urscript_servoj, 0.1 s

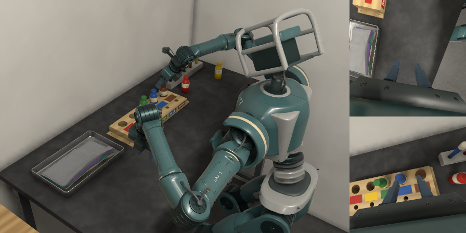R joints 103 31 -97 100 -111 78 74, 562 -108 130, 54 -2 -84, -4 -100 1, 46. L joints 114 97 -85 127 -70 99 -56, 307 361 171, 17 -20 -96, -98 1 -18, 38. Torso joints 294. Base. Camera -274 1147 1031, 42 -69 -58, -84 -54 4
servoj([1.8008, 0.5464, -1.6893, 1.7466, -1.9288, 1.3614, 1.2876]) # right
rq_move(148) # right
servoj([1.9892, 1.6860, -1.4900, 2.2213, -1.2219, 1.7285, -0.9817]) # left
rq_move(166) # left
set_torso([0.294])
set_base([0.000, 0.000, 0.0000])

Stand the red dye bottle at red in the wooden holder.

servoj([1.8262, 0.6567, -1.7056, 1.8310, -1.9160, 1.3492, 1.2620]) # right
set_base([0.000, 0.000, 0.0002])
